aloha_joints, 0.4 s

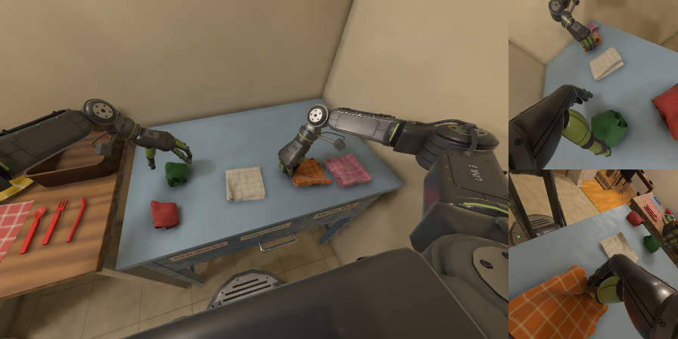R joints 75 56 -89 88 113 -72 -83, 440 -258 842, 3 -11 -99, -31 94 -11, 0, tips 15 41 124, 22 52 126, 3 49 126, -12 47 121, -27 49 109. L joints 88 39 -97 72 125 -64 -66, 537 153 911, -1 1 -100, 0 100 1, 96, tips 15 12 123, 21 -106 124, 4 -107 125, -12 -107 122, -28 -103 103. Torso joints 407. Base. Head -15 52. Camera 96 -20 1369, 59 -16 -79, -26 -97 0
[1.530, 0.673, -1.694, 1.264, 2.175, -1.109, -1.159, 1.00, 0.015, 0.012, 0.123, 0.021, -0.106, 0.124, 0.004, -0.107, 0.125, -0.012, -0.107, 0.122, -0.028, -0.103, 0.103, 1.305, 0.971, -1.562, 1.535, 1.967, -1.260, -1.457, 0.00, 0.015, 0.041, 0.124, 0.022, 0.052, 0.126, 0.003, 0.049, 0.126, -0.012, 0.047, 0.121, -0.027, 0.049, 0.109, 0.407, 0.000, 0.000, 0.000, -0.263, 0.909]

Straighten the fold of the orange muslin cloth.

[1.530, 0.673, -1.694, 1.265, 2.175, -1.109, -1.159, 1.00, 0.015, 0.012, 0.123, 0.021, -0.106, 0.124, 0.004, -0.107, 0.125, -0.012, -0.106, 0.121, -0.029, -0.104, 0.102, 1.330, 0.999, -1.533, 1.553, 1.996, -1.288, -1.419, 0.00, 0.021, 0.083, 0.098, 0.019, 0.025, 0.112, 0.006, 0.035, 0.117, -0.012, 0.048, 0.121, -0.027, 0.050, 0.109, 0.407, 0.000, 0.000, 0.000, -0.265, 0.909]
